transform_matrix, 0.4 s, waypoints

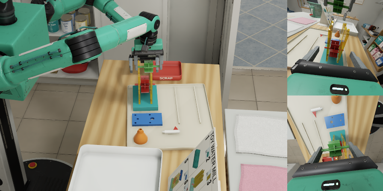R 589 111 1082, 1 1 -100, -97 -23 -1, 89. L 541 255 964, 21 -94 -26, -98 -22 0, 106. Base. Camera 902 -1494 2187, -16 78 -61, 98 20 -1
right matrix: 0.228 -0.974 0.006 0.589 -0.974 -0.228 0.005 0.111 -0.004 -0.007 -1.000 1.082; gripper: 0.089
left matrix: 0.056 -0.975 0.213 0.541 -0.255 -0.221 -0.941 0.255 0.965 -0.002 -0.262 0.964; gripper: 0.106
base: 0.000 0.000 0.000

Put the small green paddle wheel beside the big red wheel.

right matrix: 0.236 -0.972 0.005 0.573 -0.972 -0.236 0.003 0.140 -0.002 -0.006 -1.000 1.068; gripper: 0.079
left matrix: 0.068 -0.973 0.219 0.541 -0.255 -0.230 -0.939 0.255 0.965 0.008 -0.263 0.965
base: 0.001 -0.001 0.000
